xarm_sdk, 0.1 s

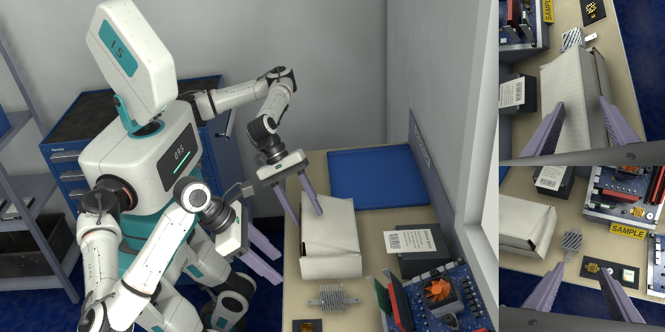R 478 -245 191, 47 17 -87, 34 -94 0, 60. L 481 4 117, 47 -31 -83, -88 -24 -41, 58. Base. Camera 782 -881 946, -37 74 -57, 93 33 -17
right.set_servo_cartesian([478.1, -245.0, 190.5, 180.0, -30.0, 20.0])
right.set_gripper_position(397)
left.set_servo_cartesian([481.4, 3.6, 117.1, -153.9, -23.0, -85.4])
left.set_gripper_position(386)
base.move(0.0, 0.0, 0.0)

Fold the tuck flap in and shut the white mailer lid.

right.set_servo_cartesian([478.3, -244.5, 190.3, 179.9, -30.0, 20.0])
left.set_servo_cartesian([479.9, 3.6, 110.7, -163.9, -24.0, -81.4])
left.set_gripper_position(384)
base.move(0.1, -0.1, 0.0)
